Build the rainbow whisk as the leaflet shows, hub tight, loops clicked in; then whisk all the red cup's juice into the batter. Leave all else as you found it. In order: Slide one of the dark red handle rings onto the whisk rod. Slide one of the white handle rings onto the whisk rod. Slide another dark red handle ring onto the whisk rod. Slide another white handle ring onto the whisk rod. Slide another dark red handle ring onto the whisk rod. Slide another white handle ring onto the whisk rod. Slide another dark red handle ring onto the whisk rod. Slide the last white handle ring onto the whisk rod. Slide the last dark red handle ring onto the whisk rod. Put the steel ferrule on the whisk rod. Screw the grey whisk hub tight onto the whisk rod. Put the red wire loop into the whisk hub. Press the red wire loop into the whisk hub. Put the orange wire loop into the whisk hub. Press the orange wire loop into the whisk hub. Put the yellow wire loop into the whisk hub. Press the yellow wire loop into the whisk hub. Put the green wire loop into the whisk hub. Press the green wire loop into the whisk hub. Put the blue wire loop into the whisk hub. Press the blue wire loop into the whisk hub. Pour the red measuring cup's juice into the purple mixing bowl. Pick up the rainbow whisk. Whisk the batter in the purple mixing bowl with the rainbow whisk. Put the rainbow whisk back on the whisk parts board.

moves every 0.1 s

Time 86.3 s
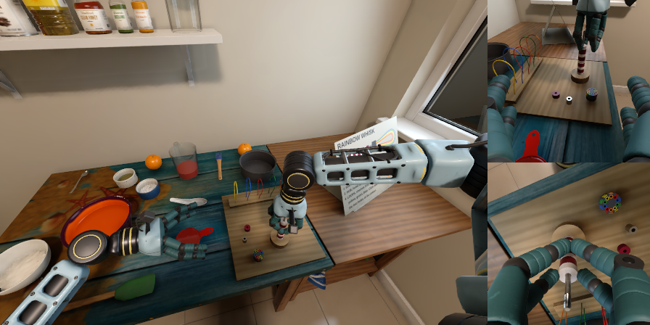C540 R531622325500600500401501512000t519496630i519509630m481516631r481482631e599544300 L468612316590526535536500407112t519566631i519434631m481434631r481566631e396606224

R500499498i500497499r500505498
R499497489500501501500t500496501i500502500m500499499r500502499
R496495477500502501500t500484502i500512501m500505500r500496500
R488496467500504500500t500478501i500518501m500509500r500492500
R479501466500505500500t500481500i500516501m500509500r500492500e486494510
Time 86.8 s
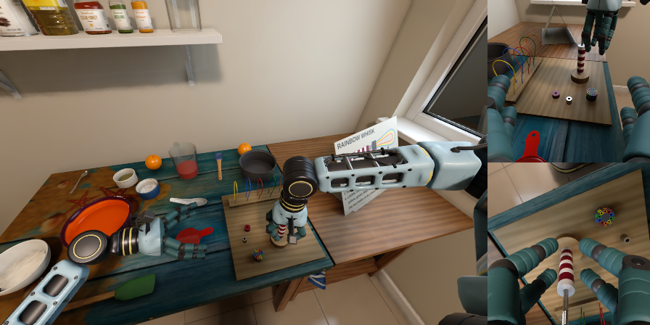C540 R528621317500600500401500515026t519478632i519521631m481522631r481477631e600544300 L468612316590526535536500407112t519566631i519434631m481434631r481566631e396606224

R468513489500506500500t500490499
R460524517500506500500m500503500
R456532537499506500500
R455535544500506501500
R459536542500506502500t500501500
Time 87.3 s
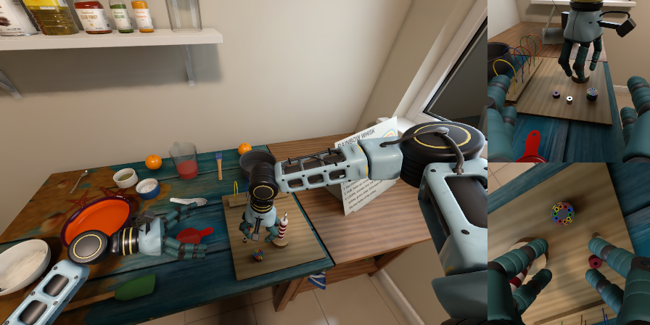C540 R511633326501600499403501524039t519472631i519527631m481526631r481473631e581547311 L469612316590526535536500407112t519566631i519434631m481434631r481566631e396606224

R464536537501506502500i500499500e453523515
R476535524501505501500
R488531512502503501500
R497520504
R501510501
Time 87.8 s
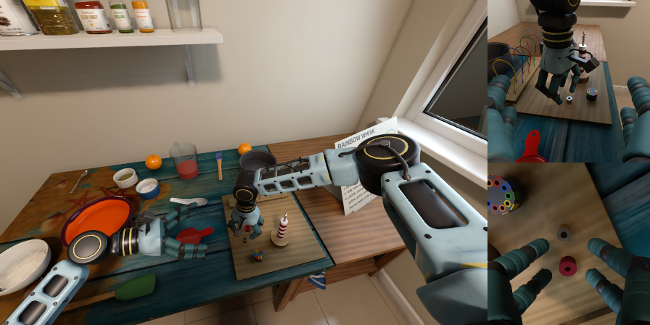C540 R503646335500600500404500529037t519473631i519527631m481526631r481473631e568555315 L469612316590526535536500407112t519566631i519434631m481434631r481566631e396606224

hold
hold
hold
R501506499t500504500i500494500m500495500r500505500
R501512499500500499500
R501511499t500504500i500494500r500505500
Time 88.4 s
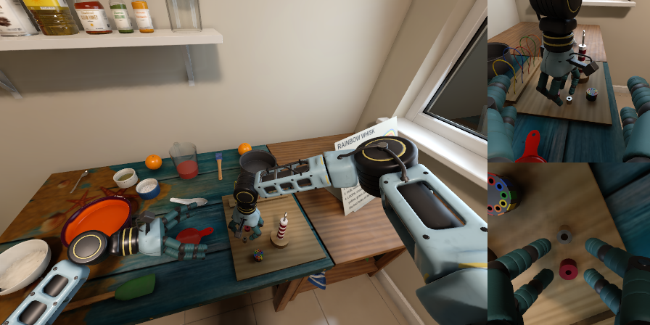C540 R503648335500600500404500529031t519476631i519523631m481523631r481476631e567557315 L468612316590526535536500407112t519566631i519434631m481434631r481566631e396606224

Rt500504500i500494500m500495500r500505500
R501501500t500504500i500494500m500495500r500505500
Rt500504500i500494500r500505500
Rt500504500i500494500m500496500r500505500
Rt500504500i500494500m500498500r500502500
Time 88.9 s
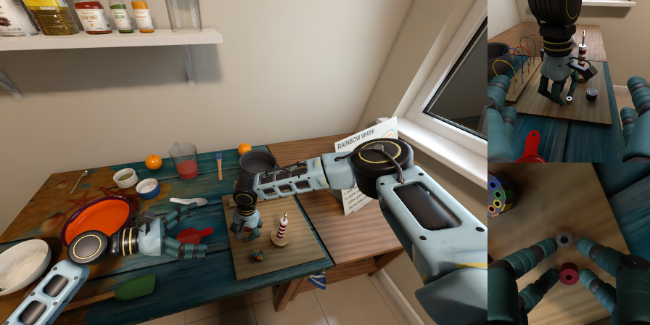C540 R503650335500600500404500529017t519482631i519515631m481518631r481482631e567558315 L469612316590526535536500407112t519566631i519434631m481434631r481566631e396606224

Rt500504500i500494500m500501500r500500499
Rt500504501i500494500r500500499
Rt500504501i500494500
Rt500505500i500494500m500499500
Rt500506500m500499500r500499501
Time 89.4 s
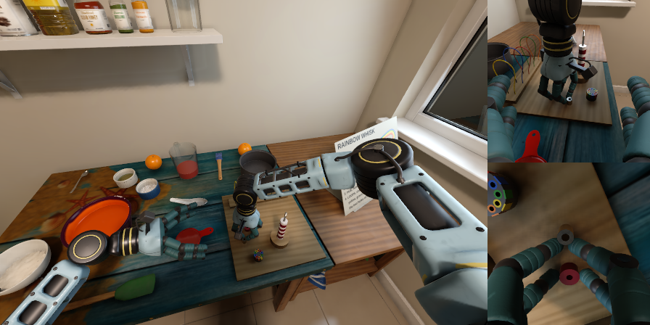C540 R503650335500600500404500529002t519488632i519506631m481519631r481482631e567558315 L468612316590526535536500407112t519566631i519434631m481434631r481566631e396606224

Rt500506500
Rt500506500
Rt500504498i500495497m500494498r500505498
Rt500507497i500490495m500489497r500512497
Rt500507496i500485494m500488496r500513496
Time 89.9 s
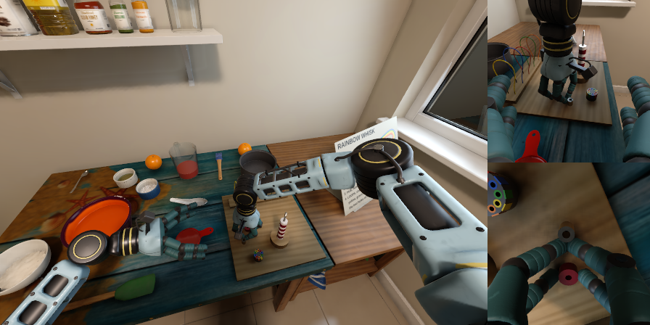C540 R503650335500600500404500529000t519493631i519505631m481517631r481483631e567558315 L469612316590526535536500407112t519566631i519434631m481434631r481566631e396606224

Ri500486494
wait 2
R500498499t500504498i500493497m500494498r500506498
R500488499
R501475499t500504498
R501457499t500504498i500494497e510476498
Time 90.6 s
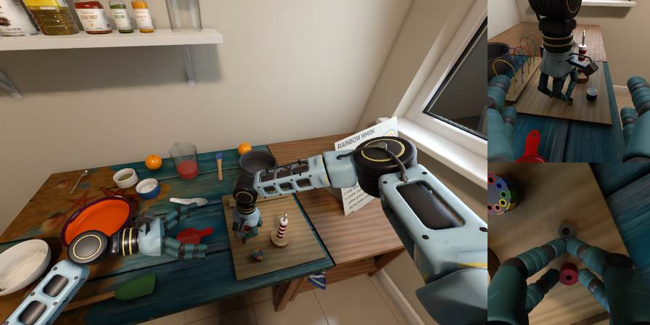C540 R503646335500600500404500529000t519492631i519504632m481517631r481483631e568556315 L469612316590526535536500407112t519566631i519434631m481434631r481566631e396606224

R502443498500500501500t500503498e512472497
R507434496e518469494
R515433493e526469490
R531440488i500495497e538473484
R545450483e548479478
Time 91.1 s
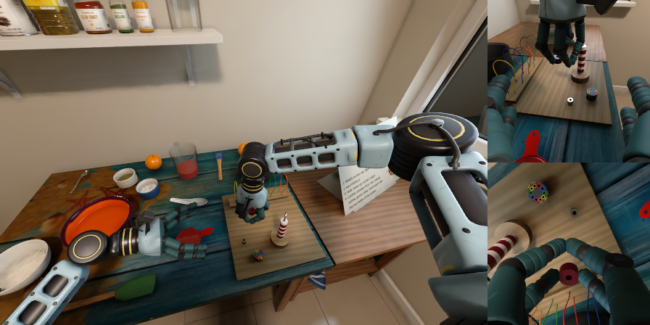C540 R508620333499600501404499529000t519491631i519504631m481517631r481483631e579543311 L469612316590526535536500407112t519566631i519434631m481434631r481566631e396606224

R554459480e554487472
R554465480t500503499m500494499e552492469
R545473482i500495498
R534480486
R519489492
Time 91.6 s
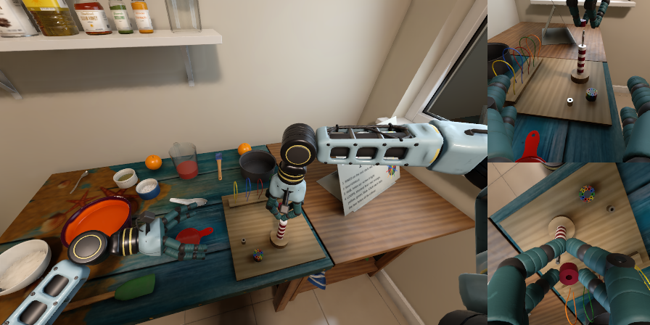C540 R528605325498600501404498529000t519491631i519504631m481517631r481483631e599539299 L468612316590526535536500407112t519566631i519434631m481434631r481566631e396606224

hold
R502498499t500502499i500496498
hold
hold
hold
hold
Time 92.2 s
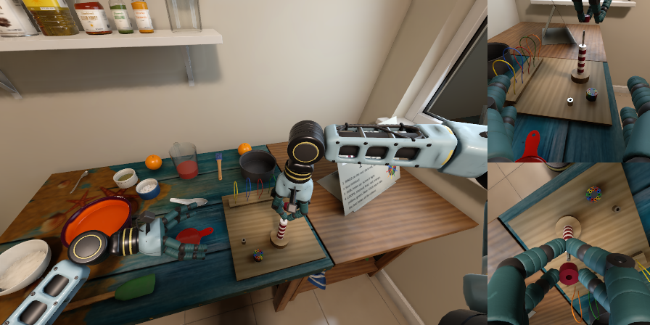C540 R530604325499600500404499529000t519491631i519504631m481517632r481483631e601539297 L468612316590526535536500407112t519566631i519434631m481434631r481566631e396606224

R501500498
hold
hold
hold
R500507500
R500513500
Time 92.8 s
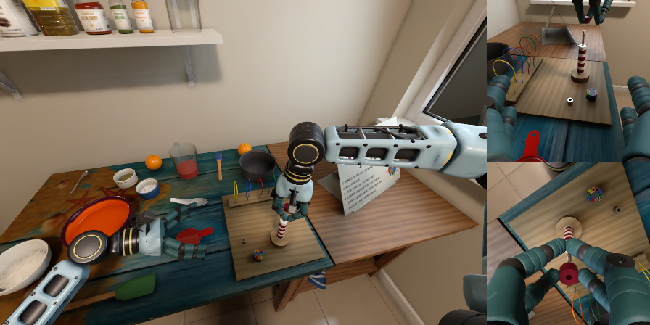C540 R530605325499600500404500529000t519491631i519504631m481517632r481483631e601540297 L468612316590526535536500407112t519566631i519434631m481434631r481566631e396606224

R500515500
R500513500
R500511499
R500511499t500502499
R500514499
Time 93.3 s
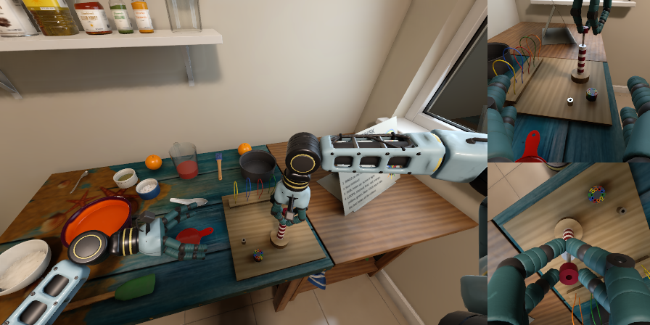C540 R530611325499600500404500529000t519491631i519504631m481517632r481483631e601542298 L468612316590526535536500407112t519566631i519434631m481434631r481566631e396606224

R500519499i500497498
R500522499500500499500
R500522499
R500514499
hold
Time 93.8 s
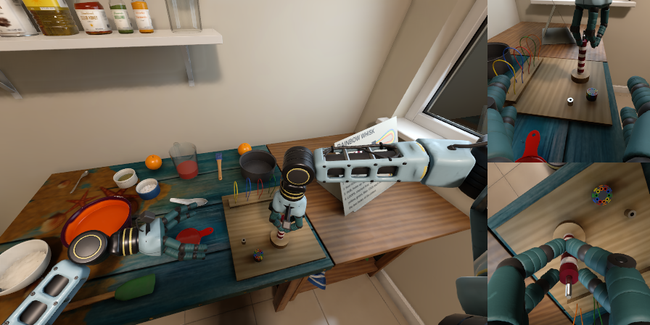C540 R530620325501600500404501529000t519491631i519504630m481517632r481483631e600545300 L468612316590526535536500407112t519566631i519434631m481434631r481566631e396606224

R501501499
Re499497500
hold
R500499499
hold
hold
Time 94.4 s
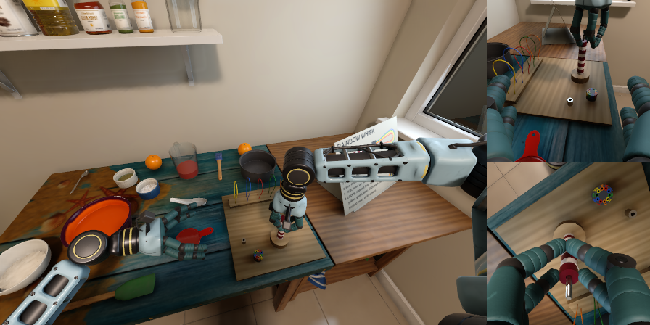C540 R530620325500600500404500529000t519491631i519504630m481517632r481483631e599544300 L468612316590526535536500407112t519566631i519434631m481434631r481566631e396606224

hold
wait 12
R498498490500497500500
R495496479500493500500t500498500i500502500m500496499r500504499
R489494465500487500500t500489500i500513501m500501499r500498499
R482497459500481500500t500483501i500521501m500505500r500494500
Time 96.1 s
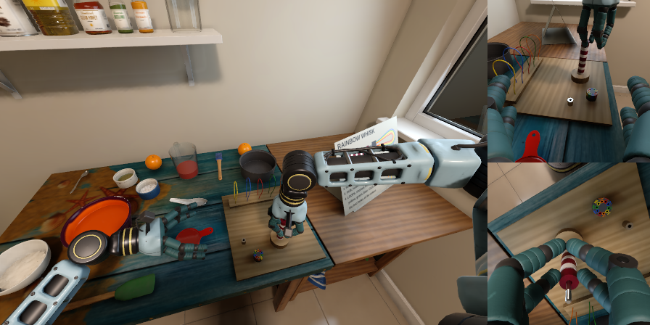C540 R529619319500600500402500522003t519488631i519507631m481516631r481484631e600544299 L468612316590526535536500407112t519566631i519434631m481434631r481566631e396606224

R472512472500473500500t500486500i500519500m500507500
R464529493500467500500t500493500i500512500e460505527
R460541512499465501500i500505500e453512529
R460545522500465501500t500501500i500501500e450517526
R462543524500468501500
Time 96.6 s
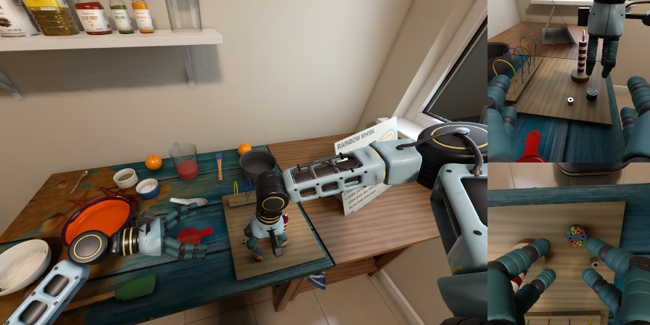C540 R514631316501600499403501475034t519475631i519525631m481523631r481478631e584547310 L469613316590526535536500407112t519566631i519434631m481434631r481566631e396606224

R466539523501471501500i500499500
R476533517501478502500t500501500
R487527510501485501500
R495517505501492501500i500499500
Rt500501500i500499500
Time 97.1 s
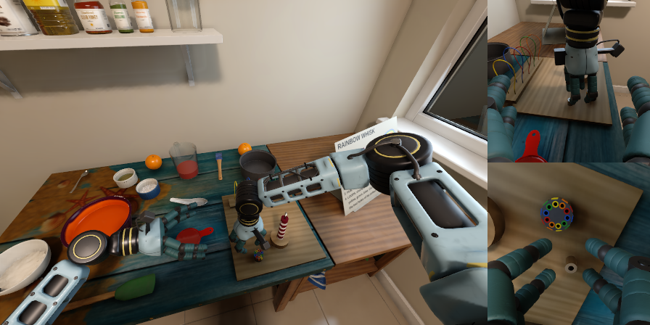C540 R504645323500600500416500446032t519476631i519524631m481523631r481477631e571555314 L469612316590526535536500407112t519566631i519434631m481434631r481566631e396606224

hold
hold
hold
R500507498t500504500i500494500m500495500r500505500
R500513497
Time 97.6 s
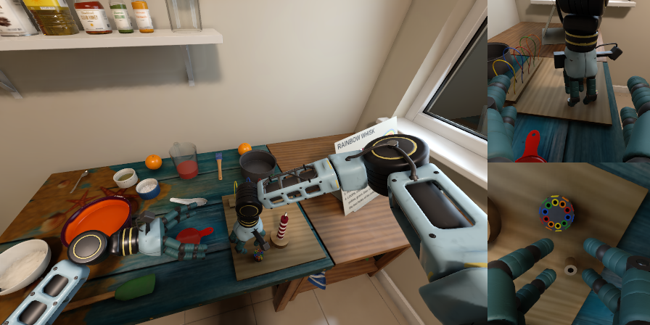C540 R504647323500600500416500446026t519479631i519521631m481521631r481479631e571555314 L468612316590526535536500407112t519566631i519434631m481434631r481566631e396606224

R500512497t500504500i500494500m500495500r500505500
Rt500504500i500494500m500495500r500505500
R500502499t500504500i500494500m500495500r500505500
Rt500504500i500494500m500495500r500505500
Rt500504500i500494500m500495500r500505500
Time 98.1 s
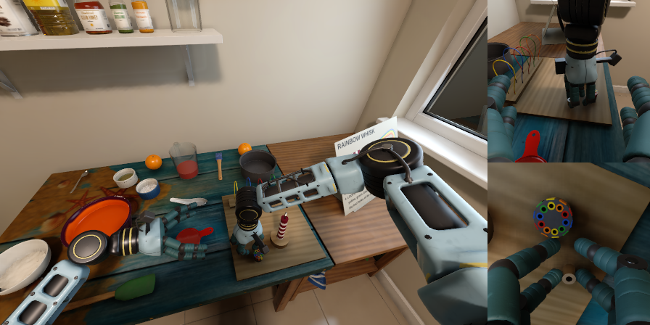C540 R504649323500600500416500446011t519485631i519513631m481515631r481486631e570557315 L468612316590526535536500407112t519566631i519434631m481434631r481566631e396606224

Rt500504500i500494500m500499500r500501500
Rt500504501i500494500
Rt500504500i500494499r500500499
Rt500505500i500496500
Rt500506500
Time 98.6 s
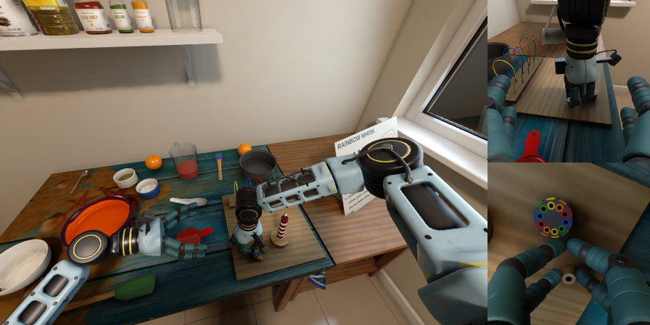C540 R504649323500600500416500446000t519491631i519505631m481515632r481485631e570557314 L468612316590526535536500407112t519566631i519434631m481434631r481566631e396606224

Rt500505500
Rt500502499i500496498m500495498r500505499
Rt500502498i500494497m500493498r500506498
Rt500503498i500492497m500492498r500507498
Rt500504498
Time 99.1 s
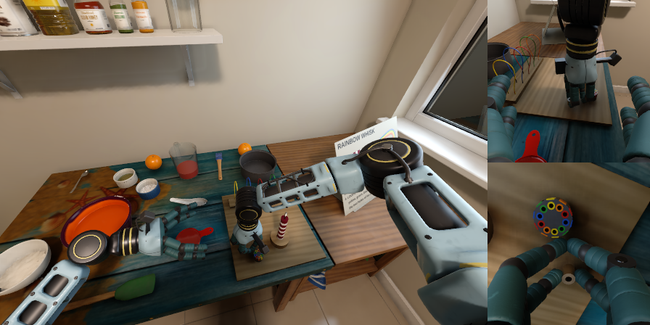C540 R504649323500600500416500446000t519492631i519505631m481513631r481486631e570557314 L468612316590526535536500407112t519566631i519434631m481434631r481566631e396606224

R501497499
R501488499
R501475499r500507498e505486499 Le500500501
R501458500e508477498
R504445500i500494497e515471495
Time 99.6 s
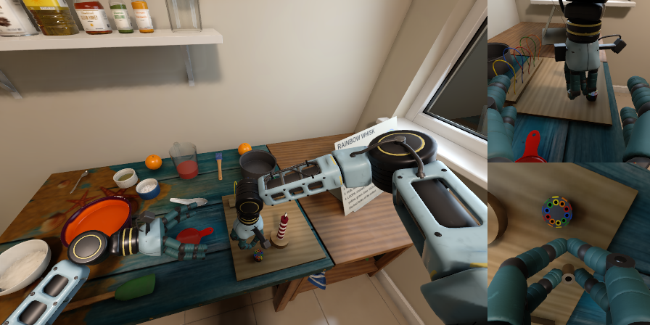C540 R504639323500600500416500446000t519492631i519505632m481513632r481486631e572553314 L468612316590526535536500407112t519566631i519434631m481434631r481566631e396606224

R515439501499499500500t500503499e524471491
R529440501e536474485
R543444503e547477478
R552450503i500495498
R555455503
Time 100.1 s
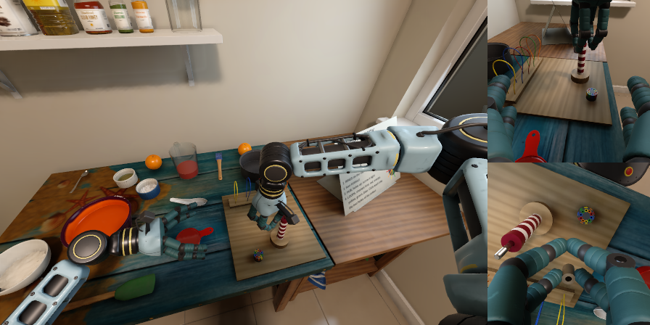C540 R519614324499600500417499445000t519492631i519505631m481513632r481486631e589541306 L468612316590526535536500407112t519566631i519434631m481434631r481566631e396606224

R552460503
R542468502t500502499
R531476502
R518486500t500502498i500496497
R509494500
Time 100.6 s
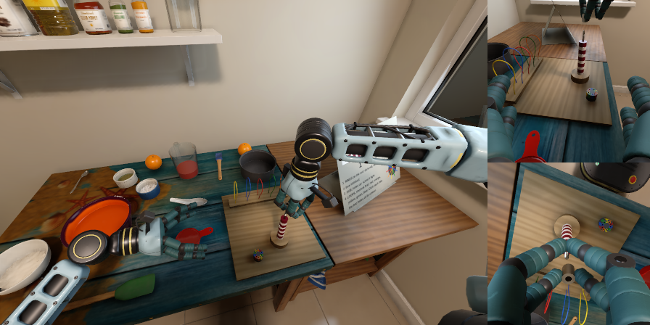C540 R534603325499600499417499445000t519492631i519504631m481513632r481486631e604541295 L468612316590526535536500407112t519566631i519434631m481434631r481566631e396606224

hold
Ri500496498
hold
R500501499
R500508499
R500515499
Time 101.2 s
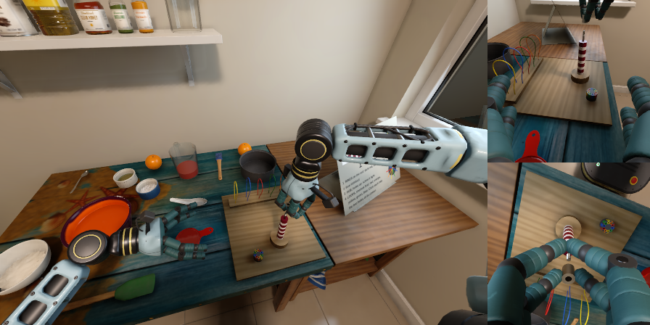C540 R534604325500600499417499445000t519492630i519504630m481513632r481486631e604541295 L468612316590526535536500407112t519566631i519434631m481434631r481566631e396606224

R500517499
R500515498e498501502
R500513499501500500500
R500514499
R500516499
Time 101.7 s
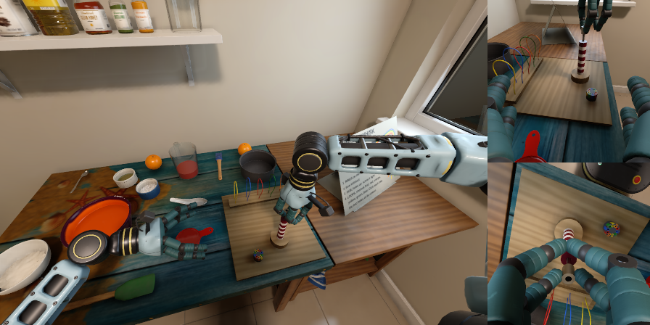C540 R534611325500600500417500445000t519492630i519504630m481513632r481486631e604542296 L468612316590526535536500407112t519566631i519434631m481434631r481566631e396606224

R500517499501501500500i500497499
R500512498
hold
R500501499t500502499
Ri500496498
hold
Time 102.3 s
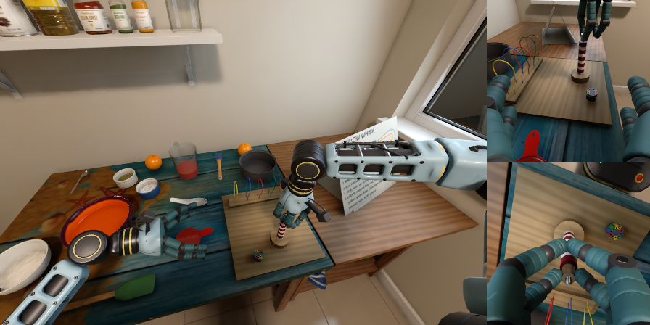C540 R534615325500600500416500446000t519492630i519505630m481513632r481486631e603544296 L468612316590526535536500407112t519566631i519434631m481434631r481566631e396606224

R501498498t500501500i500497499 Lt500494500i500506500m500506500r500494500
R504491493500498499500t500495501i500505500m500499499r500501499 Lt500488500i500512500m500512500r500488500
R506483486500495499500t500484501i500519501m500510500r500491500 Lt500488500i500512500m500512500r500488500
R498481477500489500500t500477501i500527501m500516500r500484500 Lt500489500i500511500m500511500r500489500
R485487470500483500500t500481500m500516500r500485500 Lt500489500i500511500m500511500r500489500
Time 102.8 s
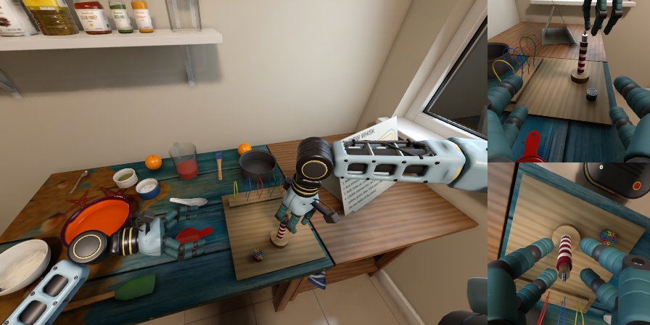C540 R534610320500600501421500439034t519473632i519523632m481523632r481476631e605543294 L468612316590526535536500407087t519551631i519448631m481448631r481552631e396606224

R465503472500479500500t500490500e474492521 Lt500489500i500511500m500511500r500489500
R451521477499478500500t500497499e457495534 Lt500489500i500511500m500511500r500489500
R453541484499479500500e454503535 Lt500489500i500511500m500511500r500489500
R465555489499481500500t500501500i500500499 Lt500489500i500511500m500511500r500489500
R481562494500484501500 Lt500489500i500511500m500511500r500489500
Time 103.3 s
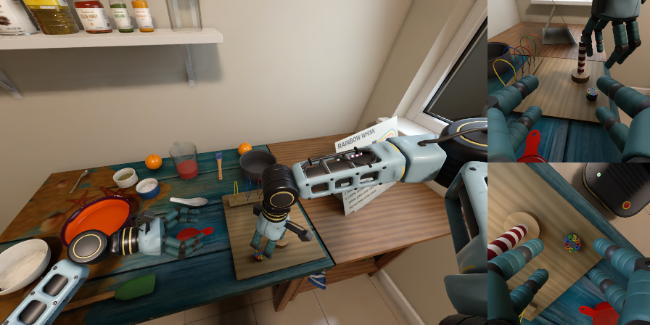C540 R518624312502600500444501417047t519468631i519532631m481531632r481470631e591543306 L469612316590526535536500407054t519534631i519464632m481464632r481536632e396606224

R493563497500487501500 Lt500495500i500510500m500510500r500490500
R500553499500490501500t500501500i500499500 Lt500496500i500505500m500505500r500495500
R501540500501493501500 Lt500495499i500506499m500506499r500494499
R501523500501496501500e494508503 Lt500486496i500518495m500518495r500482495
Re498503501 Lt500500499i500501500m500501500r500499500
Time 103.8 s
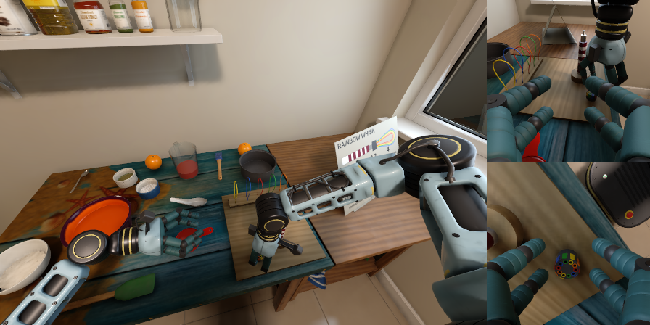C540 R516643312501600500455500411045t519469631i519531631m481531632r481470631e584553310 L468612316590526535536500407026t519521629i519479630m481479630r481521630e396606224

Lt500504501
hold
hold
R501505500
R501510501
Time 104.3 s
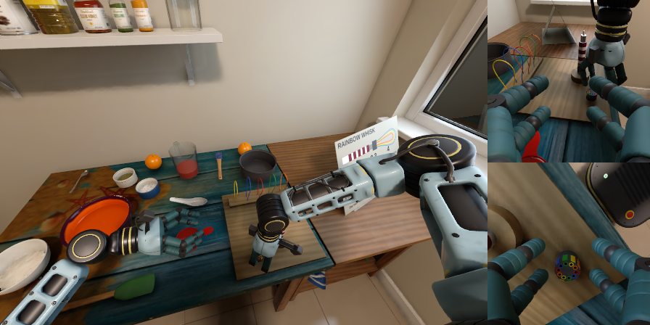C540 R517644312500600500455500411045t519469631i519531631m481531632r481469631e584553310 L468611316590526535536500407039t519528631i519472631m481472631r481528631e396606224

R501513501
R501512501
R501508500
hold
hold
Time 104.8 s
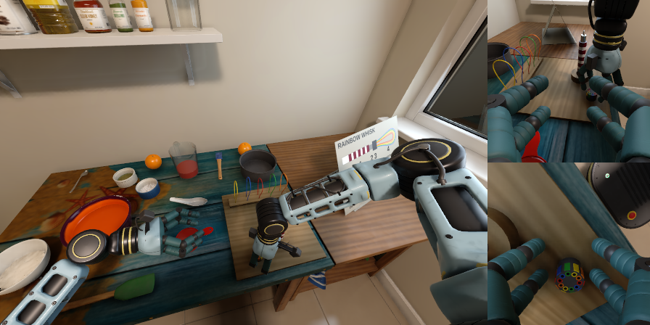C540 R517648313500600500455500411045t519469631i519531631m481531632r481469631e583555311 L468612316590526535536500407039t519528631i519472631m481472631r481528631e396606224

hold
Rt500506500i500494500m500494500r500505500
Rt500510500i500490500
Rt500505500i500495500m500494500r500505500
Rt500505500i500495500m500494500r500505500
Ri500497500m500495500r500506500
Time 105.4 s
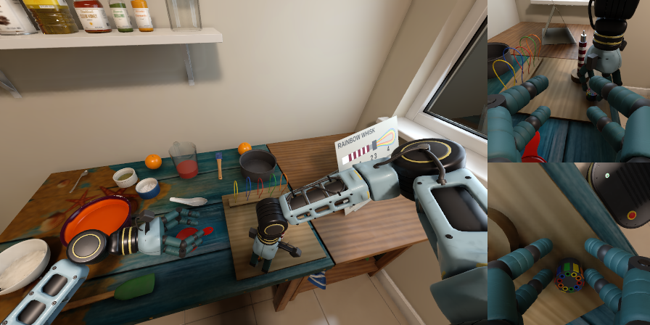C540 R517648313500600500455500411029t519478631i519523631m481524632r481476631e583555311 L468612316590526535536500407039t519528631i519472631m481472631r481528631e396606224

Rt500505498i500493498m500492497r500507498
R500497500500499501500t500516495i500477492m500477491r500523492
R500488500500495501500t500500501i500500501m500499500r500502500
R501474501500489500500t500496502i500505502 L502500499
R501457502500481500500e509476495 L511502498501498499500
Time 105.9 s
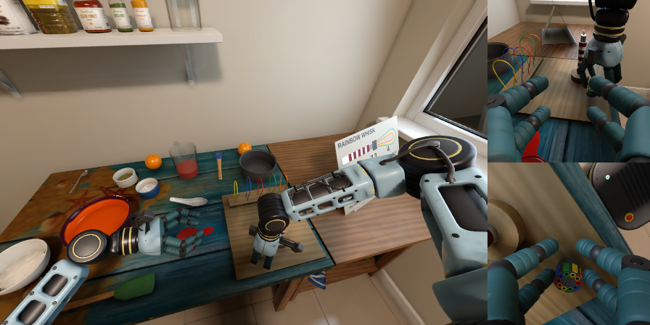C540 R517642313500600500462500407019t519481631i519517630m481522631r481478631e584553310 L469612316590526535536500407039t519528631i519472631m481472631r481528631e396606224

R502443503500474500500m500499500r500503500e512470492 L522505497502497497500
R505434507500468500500e517468488 L537509496502495495500
R511431513500462500500m500498499e521472484 L549513495503493494500
R520435522499456500500m500497499r500503499e524479481 L558514494503492493500
R529441530499451499500e528486479 L561515494504492493500
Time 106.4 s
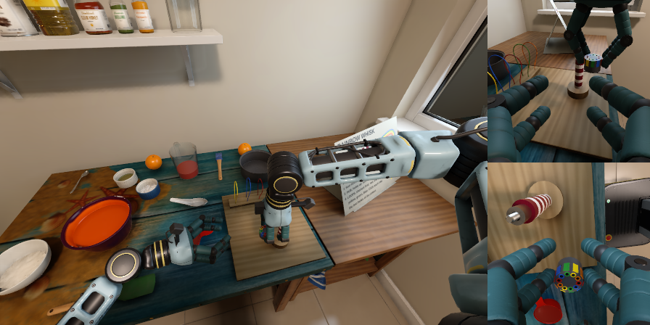C540 R522615319499600500517500401024t519480631i519520631m481522631r481478632e593541304 L488617315588517544544500410039t519528631i519472631m481472631r481528631e405613222

R534448534500449499500r500503499e525492480 L559518496504492493500
R535454534500451500500m500496499r500504499e521495482 L556522500504493494500
R529463529500459500500e514496487 L549526505503495494500
R521472521500469499500 L543528509503497495500
R512484512500482499500 L536530512502498496500
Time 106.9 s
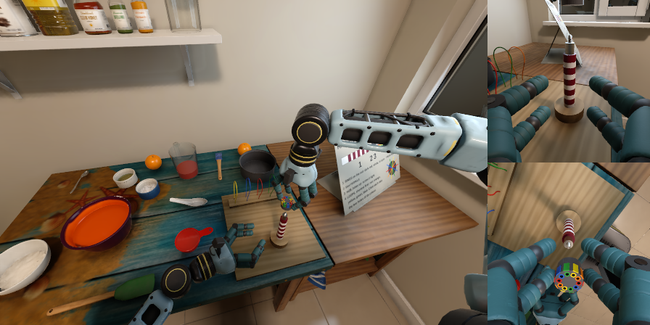C540 R534598332499600499572500430024t519480631i519520631m481522631r481478632e601539297 L510627317586506551551500414039t519528631i519472631m481472631r481528631e423621222

Rm500495499 L531531515502499497500
Rr500504498 L529530516501499497500
R499499499r500505498 L528526516501500498500
R499499499m500495499 L526518514
L524511514
